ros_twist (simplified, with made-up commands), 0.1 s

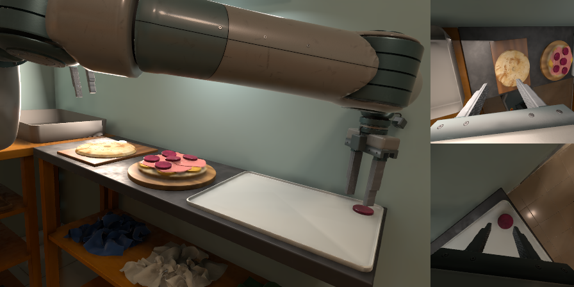R 578 -704 46, 0 1 -100, -86 -51 0, 61. L 684 291 225, -6 -26 -96, -21 -94 27, 80. Base. Camera -198 -564 307, 92 32 -22, 34 -94 8

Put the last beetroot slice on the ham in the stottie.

right_twist: {linear: {x: 0.002, y: -0.012, z: -0.001}, angular: {x: -0.03, y: 0.01, z: 0.00}}
right_gripper: {position: 0.061}
left_twist: {linear: {x: 0.000, y: 0.000, z: 0.000}, angular: {x: 0.00, y: 0.00, z: 0.00}}
left_gripper: {position: 0.080}
cmd_vel: {linear: {x: 0.000, y: 0.000}, angular: {z: 0.00}}
